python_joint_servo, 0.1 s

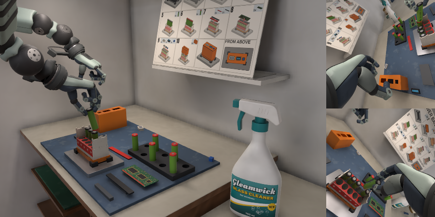R joints 147 -3 68 121 66 8 30, 442 33 169, 25 1 -97, 97 5 25, 11, tips 13 27 104, 20 50 105, 6 51 105, -8 36 47. L joints 152 39 19 94 17 -38 -69, 544 263 186, 0 0 -100, -70 71 0, 31, tips 12 -9 91, 13 -70 92, 5 -37 62, -8 -34 55. Torso joints 711. Base. Camera 192 -672 378, 55 79 -28, 81 -58 -2
right.servo_j([2.560, -0.050, 1.180, 2.111, 1.147, 0.144, 0.516])
right.gripper.move(0.011)
right.move_thumb(0.013, 0.027, 0.104)
right.move_index(0.020, 0.050, 0.105)
right.move_middle(0.006, 0.051, 0.105)
right.move_ring(-0.008, 0.036, 0.047)
left.servo_j([2.647, 0.683, 0.340, 1.634, 0.302, -0.655, -1.198])
left.gripper.move(0.031)
left.move_thumb(0.012, -0.009, 0.091)
left.move_index(0.013, -0.070, 0.092)
left.move_middle(0.005, -0.037, 0.062)
left.move_ring(-0.008, -0.034, 0.055)
torso.move(0.711)
base.move(0.000, 0.000, 0.000)

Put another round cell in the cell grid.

right.servo_j([2.561, -0.050, 1.181, 2.116, 1.147, 0.145, 0.520])
right.gripper.move(0.000)
right.move_thumb(0.014, 0.041, 0.100)
right.move_index(0.019, 0.043, 0.103)
right.move_middle(0.005, 0.044, 0.102)
right.move_ring(-0.008, 0.035, 0.048)
left.servo_j([2.649, 0.684, 0.339, 1.635, 0.302, -0.655, -1.198])
left.move_index(0.012, -0.070, 0.092)
